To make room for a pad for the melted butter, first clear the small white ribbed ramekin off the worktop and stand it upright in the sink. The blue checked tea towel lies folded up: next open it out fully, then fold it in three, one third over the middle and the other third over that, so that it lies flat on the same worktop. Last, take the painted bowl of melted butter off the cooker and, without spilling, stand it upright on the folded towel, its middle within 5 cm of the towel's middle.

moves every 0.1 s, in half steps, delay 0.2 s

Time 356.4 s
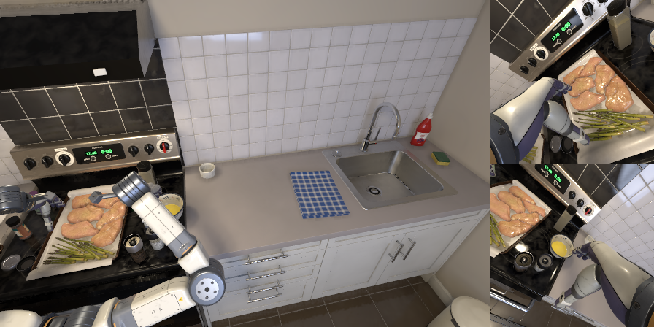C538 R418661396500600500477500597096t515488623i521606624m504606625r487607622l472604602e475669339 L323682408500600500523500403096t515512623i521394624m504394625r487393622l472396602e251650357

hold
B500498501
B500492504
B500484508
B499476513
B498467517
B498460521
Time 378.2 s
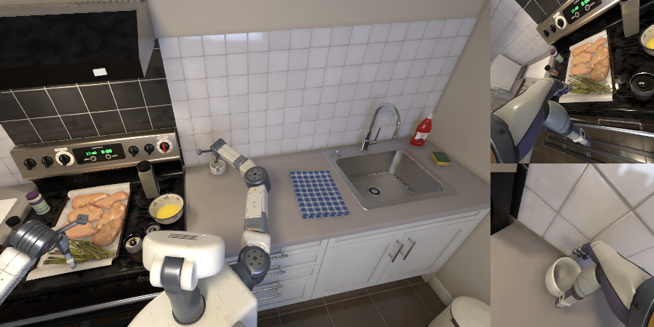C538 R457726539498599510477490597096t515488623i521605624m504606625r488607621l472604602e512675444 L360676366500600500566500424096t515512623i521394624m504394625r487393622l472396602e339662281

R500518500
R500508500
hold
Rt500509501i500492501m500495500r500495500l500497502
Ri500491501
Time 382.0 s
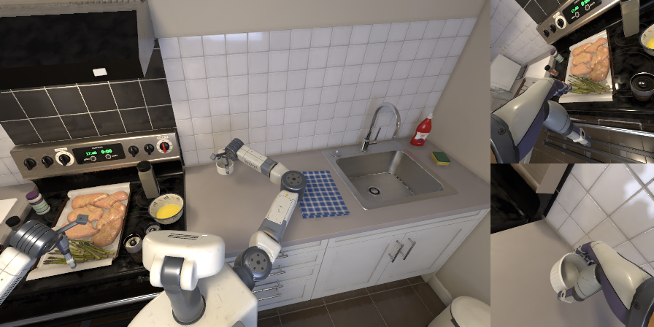C538 R471709513495599509452490587080t515500625i521595626m504596625r488593622l473590609e546671433 L360676366500600500566500424096t515512623i521394624m504394625r487393622l472396602e339662281

B494489492
B489480485
B484472479
B480464473
B478457469
B476450464
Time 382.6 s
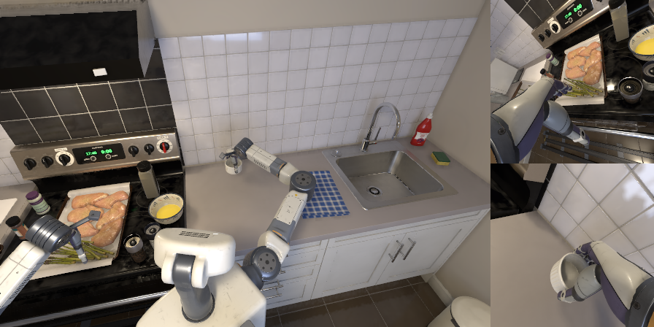C538 R490709515496599509456490589080t515500625i521595626m504596625r488593622l473590609e566671431 L372677374500600500562500421096t515512623i521394624m504394625r487393622l472396602e350662291

B475444461
B474439457
B475435455
B477433454
R500500500500498500500 B478432455
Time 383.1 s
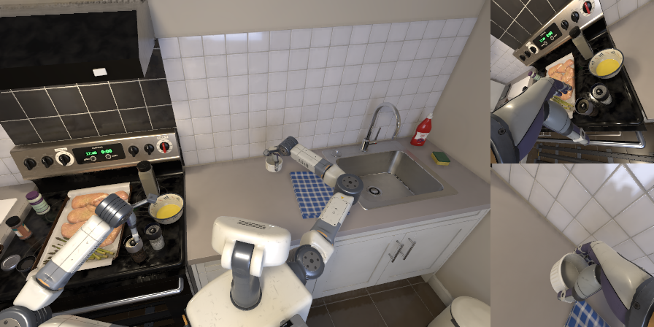C538 R542709519497599510468490594080t515500625i521595626m504596625r488593622l473590609e604671427 L408677393500600500552500414096t515512623i521394624m504394625r487393622l472396602e373662312

B481432456
Rt498530498m501489500r501495500 B484433456
B487436458
B490441461
B492447465
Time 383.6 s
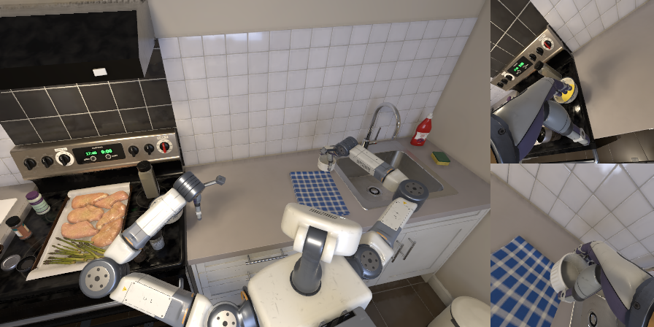C538 R618710518499599510484490598080t514501625i521595626m504596625r488593622l473591609e666671416 L464676418500600500535500406096t515512623i521394624m504394625r487393622l472396602e418662348

B494454470
B497462476
B498471481
B499480487
B500490493
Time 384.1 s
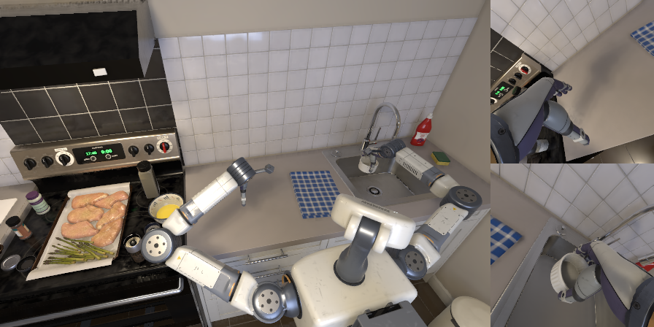C538 R664710515499599510495490599080t514501624i521595626m504596625r488593622l473591609e697671408 L499676433500600500525500403096t515512623i521394624m504394625r487393622l472396602e444662366

hold
hold
hold
hold
Rt500530499i499489502
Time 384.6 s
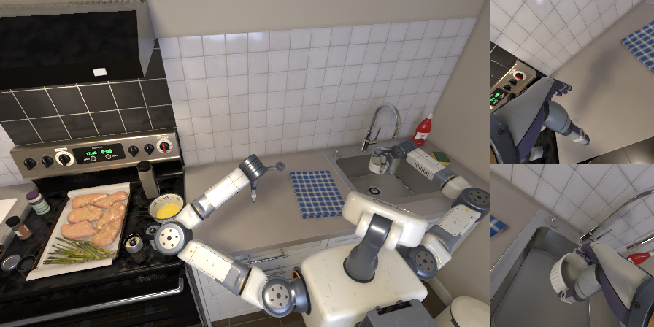C538 R670709514500599510497490599080t514501624i521595626m504596625r488593622l473591608e701671407 L504676435500600500523500403096t515512623i521394624m504394625r487393622l472396602e446662368

hold
hold
hold
R501510517500494500500
R504526535500484500500
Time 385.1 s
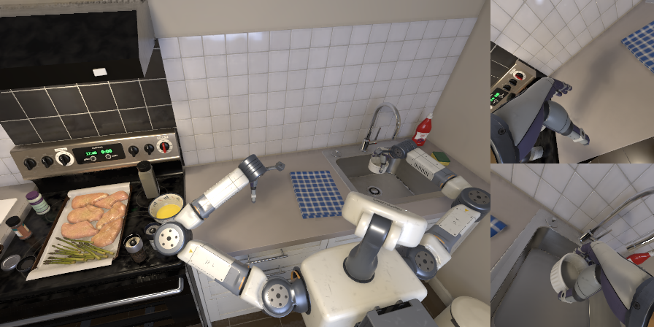C538 R671709514500599510497490599081t514500625i521596626m504596625r488593622l473591608e701671407 L504676435500600500523500403096t515512623i521394624m504394625r487393622l472396602e446662368

R507550554500474500500
R508570559502470501500
R506590551502478501500
R504604535t501530499m500489500
R503612518e482534526
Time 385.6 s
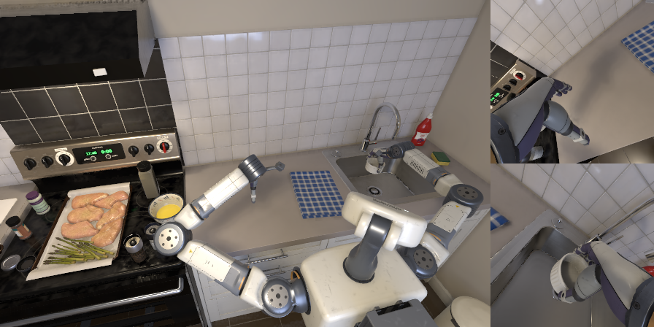C538 R672721524498599510480490597081t514500625i521596626m504596625r488593622l473592608e694675417 L504676435500600500523500403096t515512623i521394624m504394625r487393622l472396602e446662368

R500616507
R500616500
R501616498
R500606500
R500592500
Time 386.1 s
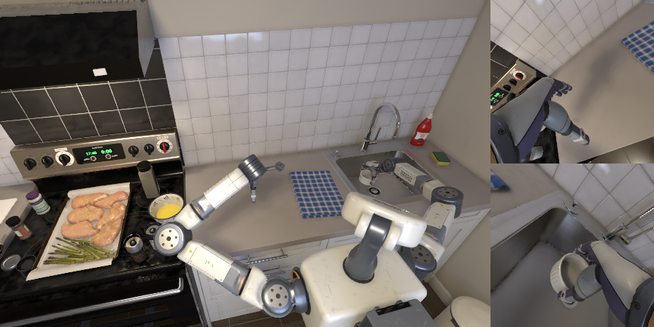C538 R672747528498599510478490597081t515500625i521596626m504596626r488593622l473592608e691683421 L504676435500600500523500403096t515512623i521394624m504394625r487393622l472396602e446662368

R500566500e485528509
R499544497e489520510
R500528500e490512508
R501524498
R500522500
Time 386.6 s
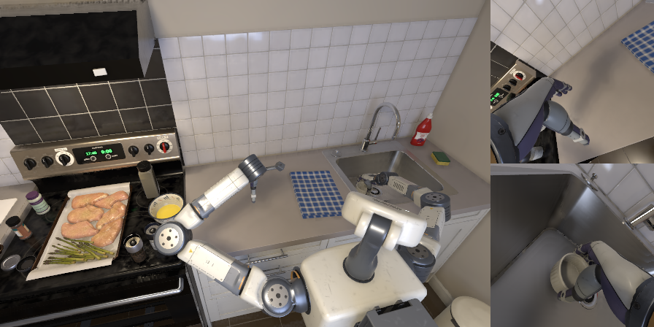C538 R672769528498599510478490597081t515500625i521596626m504596626r488593622l473592608e687694424 L504676435500600500523500403096t515512623i521394624m504394625r487393622l472396602e446662368

R500520500
R500512500
hold
hold
hold
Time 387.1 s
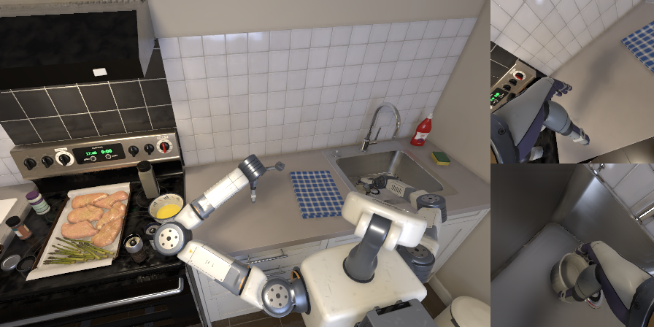C538 R672773528498599510478489597081t515500625i521596626m504596626r488593622l473592608e686696425 L504676435500600500523500403096t515512623i521394624m504394625r487393622l472396602e446662368

hold
R500504500
R500506500
hold
R500506500
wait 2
R500508500t500515501i499494501m500494500r500497500l500501500
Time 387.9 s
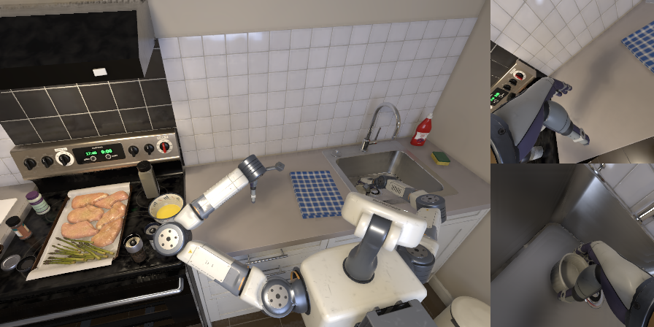C538 R672774528498599510478490597081t515500625i521596626m504596626r488593622l473592608e685696425 L504676435500600500523500403096t515512623i521394624m504394625r487393622l472396602e446662368

Rt500499500i500499500m500499500r500500501l500501500
Rt500498500i500502500m500502500r500502500l500502499
Rt500497500i500501501m500505500r500505500l500503499
Rt500490499i500507499m500510500r500510500l500508496
Rt501489498i500506499l499513494
Rt501490497i500505498r500508500
Rt501497499i499503499r500505500l499507497
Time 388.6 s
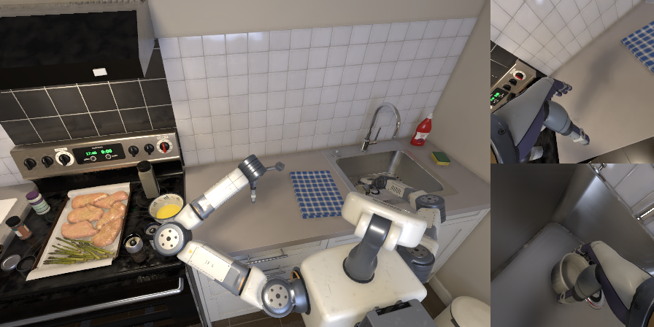C538 R672774528498599510478489597096t514491624i521604625m504603626r487600622l473596607e685697425 L504676435500600500523500403096t515512623i521394624m504394625r487393622l472396602e446662368

Rt500501500i499503499
hold
hold
Ri500499501
hold
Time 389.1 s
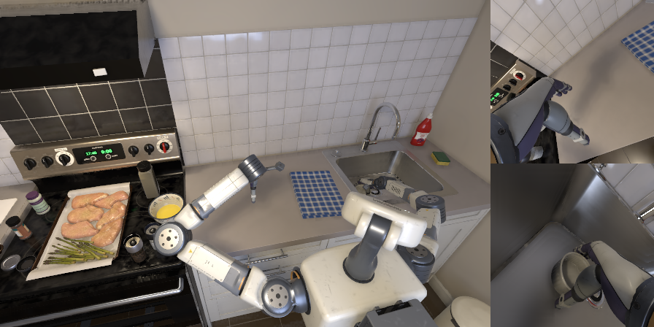C538 R672775528498599510478489597096t515488623i521606624m504606625r487607622l472604602e685697425 L504676435500600500523500403096t515512623i521394624m504394625r487393622l472396602e446662368

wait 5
R500486500
R500464500
R500442500
R501430498
R500416500
R500402500e518450485
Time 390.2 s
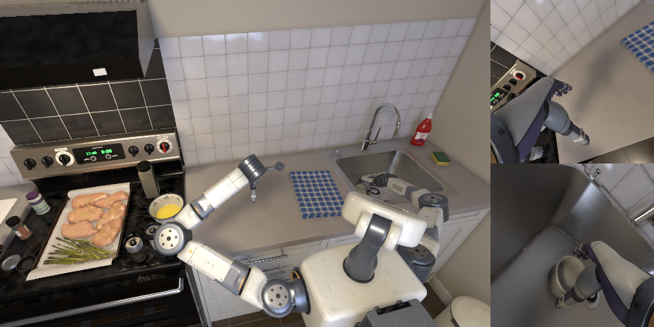C538 R672767528498599510478489597096t515488623i521606624m504606625r487607622l472604602e688692423 L504676435500600500523500403096t515512623i521394624m504394625r487393622l472396602e446662368

R498392499e516450486
R500388500e513454487
R500388500e509460489
R498386499e507460488
R487392490e508460486
